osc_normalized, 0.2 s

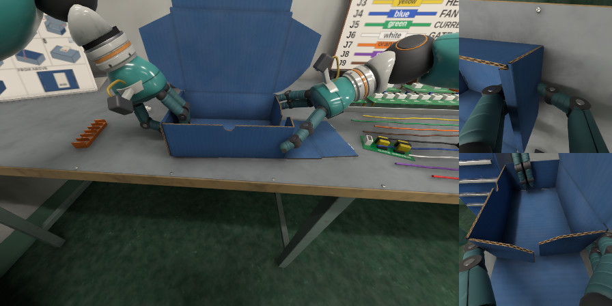R 494 -104 839, 0 85 -53, 100 -1 -1, 126, tips 0 -84 140, 12 89 136, -12 86 139. L 478 120 831, 16 -31 -94, 2 95 -31, 4, tips 0 10 141, 12 -11 144, -12 -12 144. Base. Head 0 42. Camera 191 0 1023, 74 0 -67, 0 -100 0

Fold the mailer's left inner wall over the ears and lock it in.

[0.000, 0.000, 0.000, 0.000, 0.000, 0.000, -1.00, 0.000, 0.000, 0.000, 0.000, 0.000, 0.000, 0.000, 0.000, 0.000, -0.002, 0.000, 0.009, -0.126, 0.002, -0.002, 1.00, 0.000, -0.010, 0.004, 0.000, 0.000, 0.000, 0.000, 0.010, -0.001, 0.000, 0.000, 0.000, 0.000, 0.000]
